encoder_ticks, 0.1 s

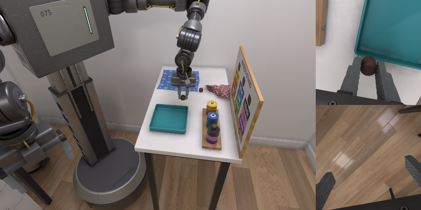R joints 111 44 -114 113 -76 10 157, 484 -315 1048, 0 0 -100, 0 100 0, 110. L joints 88 45 -115 114 -66 -12 -80, 434 313 884, 0 0 -100, -84 -55 0, 23. Torso joints 806. Base. Camera 878 -301 1451, -55 54 -63, 73 68 -6
3307,2548,753,3335,1185,2162,3839,110,3048,2564,735,3347,1302,1913,1133,23,806,0,0,2048

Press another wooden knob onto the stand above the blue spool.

3299,2547,751,3335,1190,2154,3839,110,3060,2518,747,3244,1297,1964,1093,0,813,0,0,2048
